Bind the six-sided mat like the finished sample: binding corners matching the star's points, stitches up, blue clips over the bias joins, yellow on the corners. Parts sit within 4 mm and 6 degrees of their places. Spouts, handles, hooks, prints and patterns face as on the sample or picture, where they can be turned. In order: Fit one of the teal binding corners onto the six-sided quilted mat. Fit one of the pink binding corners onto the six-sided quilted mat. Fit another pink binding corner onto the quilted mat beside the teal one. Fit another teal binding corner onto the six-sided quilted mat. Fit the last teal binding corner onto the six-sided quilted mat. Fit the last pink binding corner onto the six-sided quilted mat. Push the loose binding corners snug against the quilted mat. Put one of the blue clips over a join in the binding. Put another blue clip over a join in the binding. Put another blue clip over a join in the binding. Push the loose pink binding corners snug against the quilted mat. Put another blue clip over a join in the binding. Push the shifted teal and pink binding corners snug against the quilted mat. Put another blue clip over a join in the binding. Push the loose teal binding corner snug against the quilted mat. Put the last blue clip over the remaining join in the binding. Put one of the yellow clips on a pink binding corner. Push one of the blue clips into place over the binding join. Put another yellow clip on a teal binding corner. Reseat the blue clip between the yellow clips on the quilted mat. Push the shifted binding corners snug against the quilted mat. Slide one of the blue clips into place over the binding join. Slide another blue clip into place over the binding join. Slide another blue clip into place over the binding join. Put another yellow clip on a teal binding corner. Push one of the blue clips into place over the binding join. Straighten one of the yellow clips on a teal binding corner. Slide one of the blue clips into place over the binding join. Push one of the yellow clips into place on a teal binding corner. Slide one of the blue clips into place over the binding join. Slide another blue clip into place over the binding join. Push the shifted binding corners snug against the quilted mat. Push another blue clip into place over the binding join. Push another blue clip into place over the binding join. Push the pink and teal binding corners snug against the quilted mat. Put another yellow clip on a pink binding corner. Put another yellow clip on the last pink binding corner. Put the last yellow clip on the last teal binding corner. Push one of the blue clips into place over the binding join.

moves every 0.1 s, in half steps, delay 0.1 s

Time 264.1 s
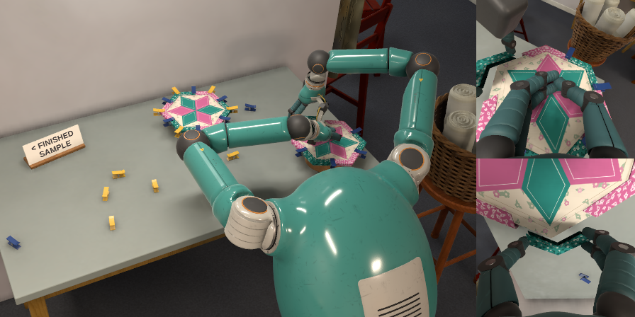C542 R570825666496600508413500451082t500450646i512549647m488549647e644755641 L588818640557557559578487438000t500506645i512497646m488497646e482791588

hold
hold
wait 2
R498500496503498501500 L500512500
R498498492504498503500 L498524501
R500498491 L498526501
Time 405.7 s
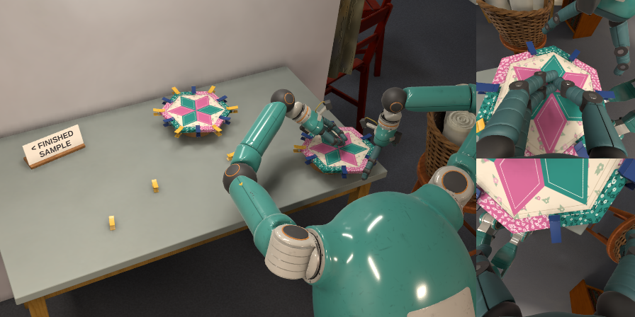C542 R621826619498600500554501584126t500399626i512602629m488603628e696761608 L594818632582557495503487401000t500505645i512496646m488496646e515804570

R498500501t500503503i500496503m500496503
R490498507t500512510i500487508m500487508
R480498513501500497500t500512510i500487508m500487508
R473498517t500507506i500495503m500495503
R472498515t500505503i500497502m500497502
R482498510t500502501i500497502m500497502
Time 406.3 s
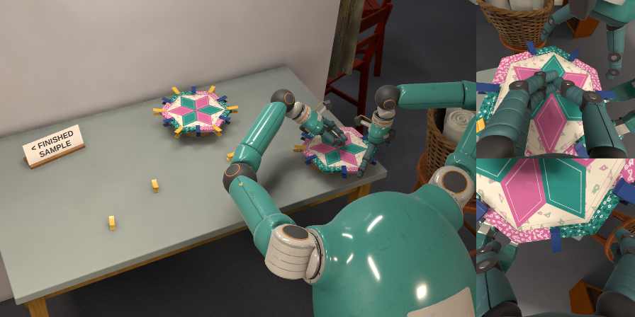C542 R616826622500600500554500584126t500409635i512591636m488592635e691760611 L594818632582557495503487401000t500505645i512496646m488496646e515804570

R495498503t500506503i500493504m500493504
Rt500513507i500488506m500487506
Rt500518509i500485507m500484507
Rt500495498i500501500m500501500
Rt500492497i500504499m500505499
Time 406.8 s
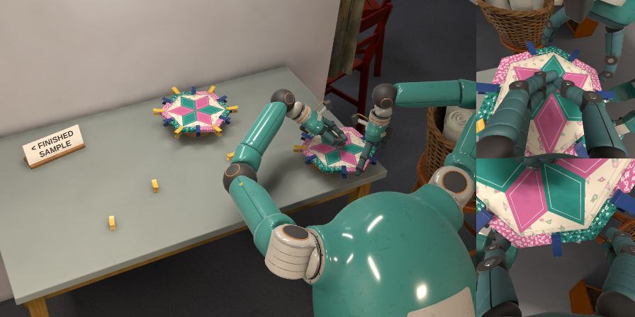C542 R615825622499600500554500584126t500423642i512578642m488578642e689760612 L594818632582557495503487401000t500505645i512496646m488496646e515804570

Ri500498503m500499503
Rt500497498i500491506m500491506
Ri500488506m500487506
Rt500506504i500498501m500497501
Rt500514507i500496501m500495501
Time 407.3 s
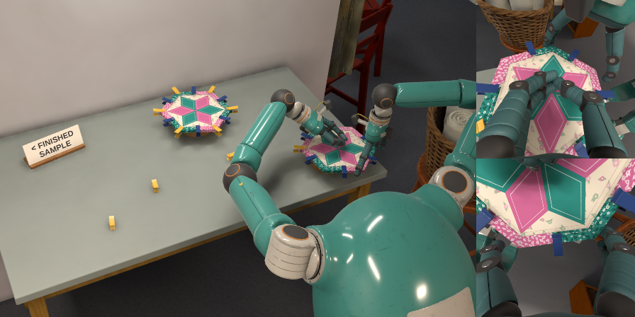C542 R615825622499600500554500584126t500413638i512574646m488573646e689760612 L594818632582557495503487401000t500505645i512496646m488496646e515804570

Rt500504503i500495500m500495500
Rt500509505i500494501
Rt500507503i500495502m500495502
Rt500517506i500486503m500486503
Rt500526507i500476504m500477504
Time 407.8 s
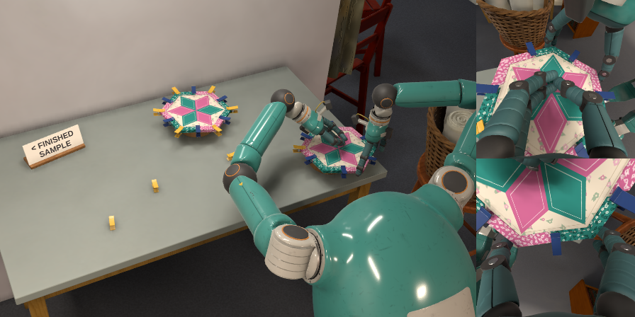C542 R615825622499600500554500584126t500425645i512570647m488568647e689760612 L594818632582557495503487401000t500505645i512496646m488496646e515804570

R500500500502500499500t500523506i500475504m500479503
Rt500492497i500505499m500510498
Rt500488496i500516497
Rt500486494i500518496
R498500501t500497498 L498500501
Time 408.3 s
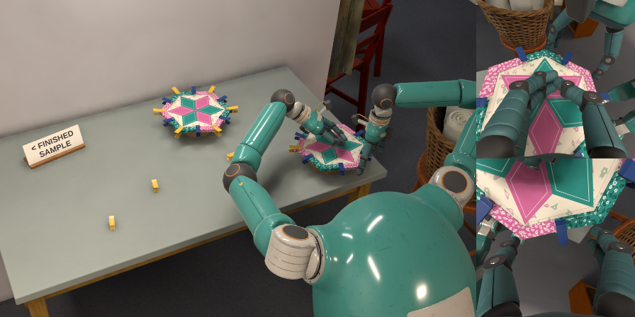C542 R615825622500600501554500584119t500430646i512566648m488566648e689760612 L594818632582557495503487401000t500505645i512496646m488496646e515804570

R496500502m500503499 L496500502
R493500504 L493500504
R493500504 L489498506
R490502503 L488498507
R488502504 L488500507
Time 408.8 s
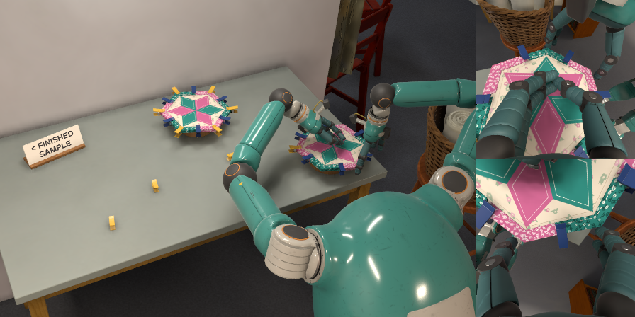C542 R613825623500600501554500584122t500430646i512569647m488568647e688760613 L592818633582557495503487401000t500505645i512496646m488496646e515803570

R488500504 L488500507
R489500506 L486500508
R489500506 L488500507
R490500503502498499500 L488500507
R494500501
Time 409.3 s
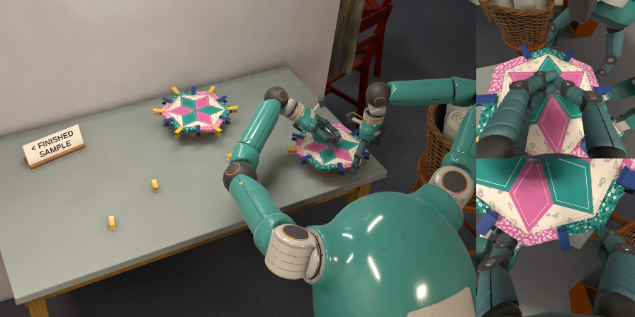C542 R610826624500600501554499584122t500430646i512569646m488568647e685759615 L589818635582557495503487401000t500505645i512496646m488496646e515802570

Ri500499501
hold
L500502500
hold
Ri500499500
hold
Ri500499500
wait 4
Ri500499500
Ri500499499
hold
hold
Ri500501500
hold
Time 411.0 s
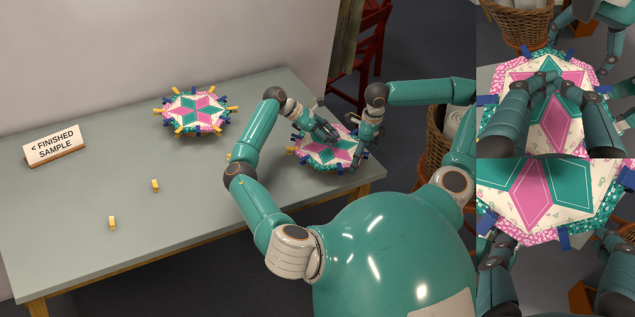C542 R610826624500600501554499584121t500430646i512568646m488568647e684759615 L588818635582557495503487401000t500505645i512496646m488496646e515802570

hold
hold
hold
hold
hold
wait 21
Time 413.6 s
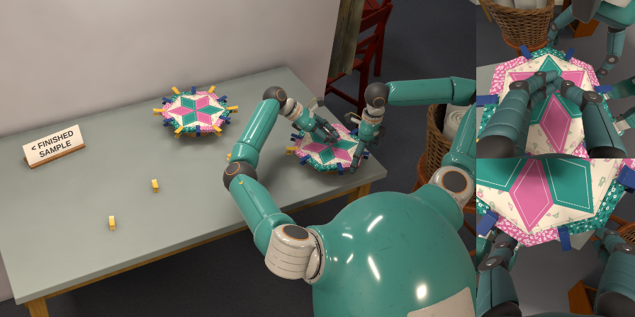C542 R610826624500600501554499584122t500430646i512569646m488568647e684759615 L588818635582557495503487401000t500505645i512496646m488496646e515802570

hold
hold
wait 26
Rt500499500i500502501m500502500
Rt500497500i500503501m500504500
Rt500496500i500504500m500505500
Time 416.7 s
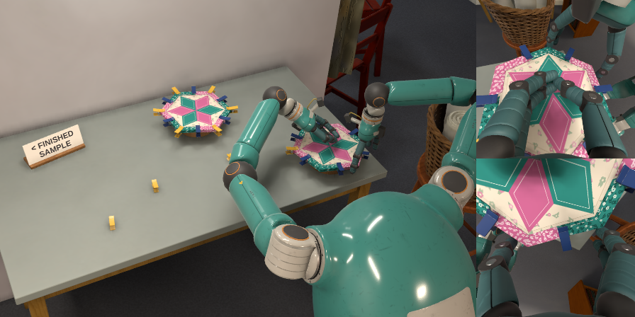C542 R610826624500600501554499584126t500428646i512571647m488571647e684759615 L588818635582557495503487401000t500505645i512496646m488496646e515802570

Rt500496500i500503500
Rt500498500
hold
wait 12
R504488498t500503500i500498500m500498500 L498504496
R509474500t500511500i500489500m500489500 L495508496
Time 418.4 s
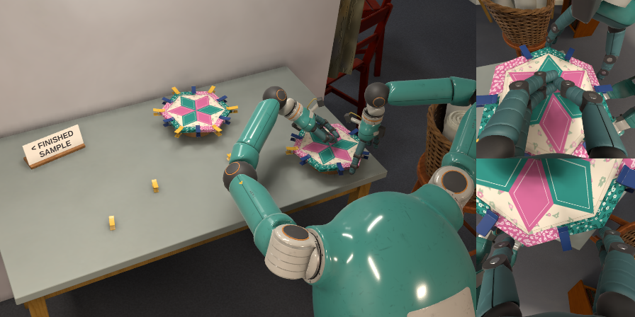C542 R610825624500600501554499584126t500425645i512574647m488574647e685759615 L588818635582557495503487401000t500505645i512496646m488496646e515802570

R519464506498492501500t500512500i500488500m500488500
R530460518497480499500t500511499i500489499m500490499
R547462536496464497500t500508499i500490499m500490499 L500500500
R558468553496450497500t500506500i500491500m500491500
R550474571496442497500t500506500i500495500m500496500
